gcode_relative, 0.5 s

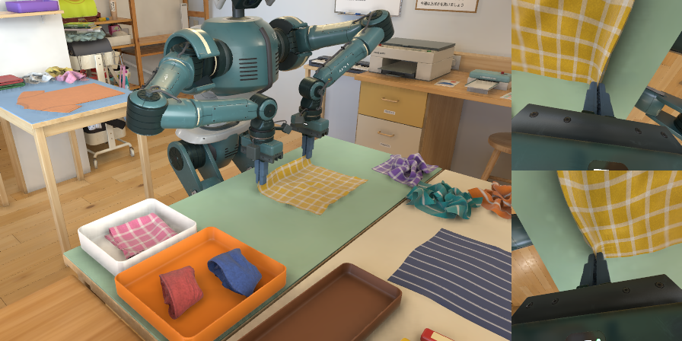R 300 -193 35, -3 1 -100, 100 4 -3, 3. L 286 34 36, -3 0 -100, -100 -4 3, 3. Base. Camera 1028 -982 565, -62 66 -42, 73 69 -1

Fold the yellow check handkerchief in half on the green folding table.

T1 G91 G1 X23.3 Y1.7 Z28.7 A-0.4 B5.1 C-0.1 S3.0
T2 G91 G1 X22.1 Y0.9 Z28.5 A-0.1 B4.9 C0.0 S2.9
